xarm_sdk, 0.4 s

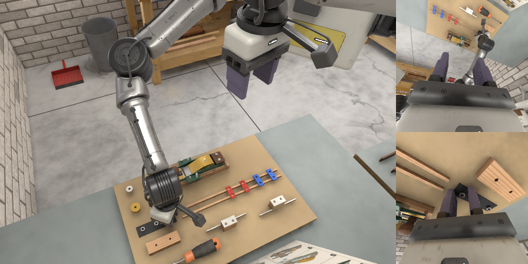R 561 -125 42, 0 0 -100, 98 19 0, 26. L 439 -1 502, 0 0 -100, 93 -36 0, 52. Base. Camera 807 115 808, -56 -33 -76, -52 86 0
right.set_servo_cartesian([561.2, -125.4, 41.6, -179.9, -0.1, 100.7])
right.set_gripper_position(232)
left.set_servo_cartesian([439.3, -1.1, 501.9, 180.0, -0.2, 68.9])
left.set_gripper_position(469)
base.move(0.0, 0.0, 0.0)

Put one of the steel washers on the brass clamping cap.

right.set_servo_cartesian([561.3, -125.5, 41.9, -179.9, -0.1, 100.7])
right.set_gripper_position(178)
base.move(0.0, 0.1, 0.0)
